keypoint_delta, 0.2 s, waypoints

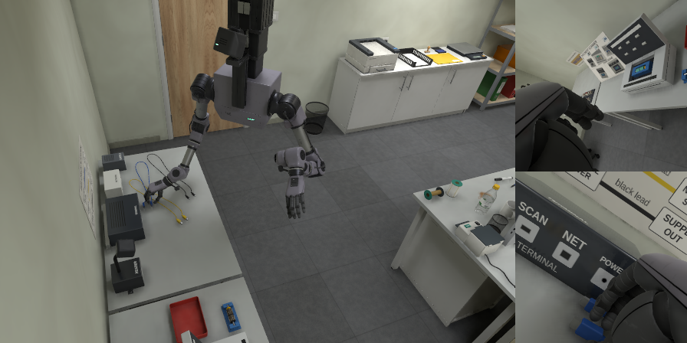R -516 1514 1466, -30 93 -21, -87 -36 -34, 19, tips 15 30 124, 22 64 125, 5 64 125, -11 40 66, -27 38 59. L 231 1108 1071, 33 90 -27, 38 14 91, 96, tips 15 12 123, 26 -105 124, 5 -106 125, -16 -106 122, -40 -102 103. Base. Camera 1535, 4 65 76, 100 -6 0

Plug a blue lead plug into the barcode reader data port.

R497502500492498497502502501t500505499i500497499m500497499r500500500l500500500 L500500500t500500500 B500500500
